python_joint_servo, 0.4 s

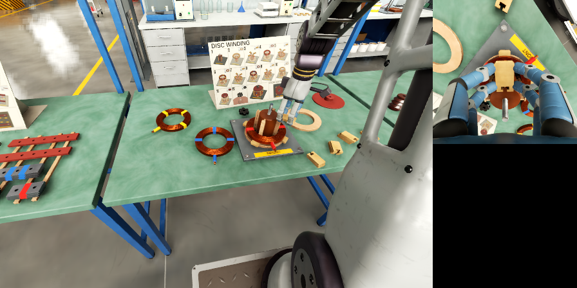R joints 19 21 111 0 48 -154, 752 -161 985, 0 0 -100, -71 71 0, 26, tips 18 -21 146, 18 21 146, -18 21 146, -18 -21 146. Torso joints 402. Base. Camera 294 176 1374, 68 -12 -72, -17 -99 0
arm.servo_j([0.331, 0.372, 1.943, -0.002, 0.829, -2.688])
arm.gripper.move(0.026)
arm.move_thumb(0.018, -0.021, 0.146)
arm.move_index(0.018, 0.021, 0.146)
arm.move_middle(-0.018, 0.021, 0.146)
arm.move_ring(-0.018, -0.021, 0.146)
torso.move(0.402)
base.move(0.000, 0.000, 0.000)

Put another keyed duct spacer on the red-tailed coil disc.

arm.servo_j([0.333, 0.383, 1.946, 0.000, 0.816, -2.682])
arm.gripper.move(0.011)
arm.move_thumb(0.018, -0.003, 0.139)
arm.move_index(0.018, -0.005, 0.135)
arm.move_middle(-0.018, -0.006, 0.136)
arm.move_ring(-0.018, 0.005, 0.135)
